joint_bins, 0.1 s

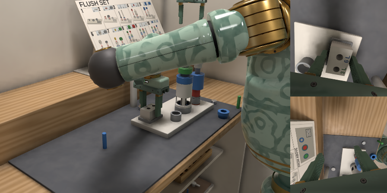R joints 124 20 -115 70 152 -105 138, 560 -148 298, -1 0 -100, -88 -47 1, 68. L joints 71 45 -81 112 105 -108 -160, 420 188 57, 0 0 -100, 99 17 0, 50. Torso joints 352. Base. Camera -264 810 483, 70 -61 -38, -66 -75 1

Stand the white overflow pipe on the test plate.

128 128 128 128 128 128 128 158 130 128 128 130 131 126 130 116 128 128 128 128
